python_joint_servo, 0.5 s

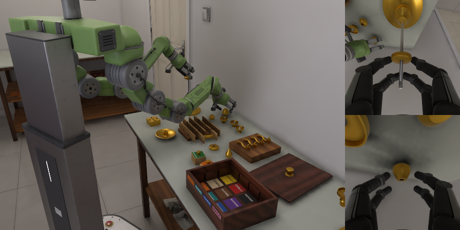R joints 2 36 8 60 21 -73 -71, 799 -224 822, 67 -1 -74, 2 100 0, 52, tips 18 -34 147, 18 34 146, -18 34 147, -18 -34 147. L joints -18 31 33 69 38 -109 -58, 719 -21 1007, 63 -25 -74, 37 93 0, 39, tips 19 25 147, 18 -30 147, -18 -6 141, -18 6 141. Torso joints 616. Base. Camera -603 -954 1495, 71 57 -42, 62 -79 -2
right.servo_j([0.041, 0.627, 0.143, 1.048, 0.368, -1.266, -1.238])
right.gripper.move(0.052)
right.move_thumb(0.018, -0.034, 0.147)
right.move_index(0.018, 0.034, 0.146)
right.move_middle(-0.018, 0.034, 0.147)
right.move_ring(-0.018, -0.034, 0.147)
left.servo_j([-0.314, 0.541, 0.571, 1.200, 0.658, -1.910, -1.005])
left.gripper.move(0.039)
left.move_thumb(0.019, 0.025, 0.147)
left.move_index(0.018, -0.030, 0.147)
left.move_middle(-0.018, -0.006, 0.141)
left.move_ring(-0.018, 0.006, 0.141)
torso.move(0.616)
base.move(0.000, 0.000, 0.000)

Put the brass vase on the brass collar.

right.servo_j([0.042, 0.628, 0.128, 1.032, 0.356, -1.228, -1.252])
right.move_index(0.018, 0.033, 0.147)
right.move_middle(-0.018, 0.033, 0.146)
left.servo_j([-0.315, 0.419, 0.443, 1.227, 0.523, -1.609, -1.151])
left.gripper.move(0.024)
left.move_thumb(0.019, 0.005, 0.140)
left.move_index(0.017, -0.001, 0.138)
left.move_middle(-0.018, 0.002, 0.138)
left.move_ring(-0.018, -0.002, 0.138)
